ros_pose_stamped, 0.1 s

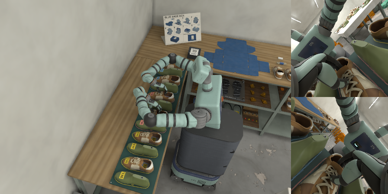R 419 -105 66, -24 0 -97, -97 -1 24, 32, tips 13 17 104, 18 62 105, 3 62 104. L 418 112 67, -24 1 -97, 97 -2 -24, 33, tips 13 -16 104, 17 -62 105, 4 -62 105. Base. Camera 191 1190 1348, 19 -67 -72, -96 -29 1
right_pose: {position: {x: 0.4195, y: -0.1046, z: 0.0662}, orientation: {x: 0.707, y: -0.697, z: -0.086, w: 0.088}}
right_gripper: {position: 0.0325}
right_thumb: {thumb_x: 0.0125, thumb_y: 0.0171, thumb_z: 0.1040}
right_index: {index_x: 0.0175, index_y: 0.0618, index_z: 0.1052}
right_middle: {middle_x: 0.0027, middle_y: 0.0624, middle_z: 0.1042}
left_pose: {position: {x: 0.4181, y: 0.1117, z: 0.0673}, orientation: {x: -0.708, y: -0.696, z: 0.084, w: 0.088}}
left_gripper: {position: 0.0333}
left_thumb: {thumb_x: 0.0126, thumb_y: -0.0163, thumb_z: 0.1040}
left_index: {index_x: 0.0171, index_y: -0.0620, index_z: 0.1051}
left_middle: {middle_x: 0.0038, middle_y: -0.0624, middle_z: 0.1049}
base: {forward: 0.0000, left: 0.0000, turn_left: 0.000}

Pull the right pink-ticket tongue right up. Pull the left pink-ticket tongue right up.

right_pose: {position: {x: 0.4140, y: -0.1053, z: 0.0866}, orientation: {x: 0.709, y: -0.700, z: -0.060, w: 0.065}}
right_gripper: {position: 0.0371}
right_thumb: {thumb_x: 0.0126, thumb_y: 0.0144, thumb_z: 0.1040}
right_index: {index_x: 0.0175, index_y: 0.0642, index_z: 0.1044}
right_middle: {middle_x: 0.0037, middle_y: 0.0644, middle_z: 0.1052}
left_pose: {position: {x: 0.4128, y: 0.1122, z: 0.0877}, orientation: {x: -0.710, y: -0.698, z: 0.061, w: 0.063}}
left_gripper: {position: 0.0373}
left_thumb: {thumb_x: 0.0127, thumb_y: -0.0136, thumb_z: 0.1048}
left_index: {index_x: 0.0168, index_y: -0.0635, index_z: 0.1051}
left_middle: {middle_x: 0.0040, middle_y: -0.0638, middle_z: 0.1050}
base: {forward: 0.0000, left: -0.0001, turn_left: 0.000}
